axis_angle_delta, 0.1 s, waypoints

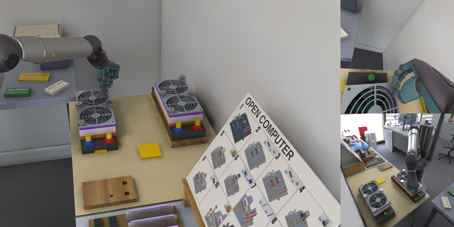R 594 323 97, -1 -1 -100, 68 73 -1, 17, tips 14 30 124, 24 62 124, 6 63 125, -10 43 56, -22 41 51. Base. Camera 245 -1001 848, 36 76 -54, 91 -41 2

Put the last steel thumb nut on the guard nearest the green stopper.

position: 0.1 0.0 0.0; rotation: 0.00 -0.02 -1.00 39.8; gripper: 0.3; thumb: 0.1 1.0 -0.3; index: 0.0 -0.1 0.0; middle: 0.0 -0.7 -0.3; ring: 0.1 -0.1 0.1; little: 0.1 0.0 0.0
base: 0.0 0.0 0.0
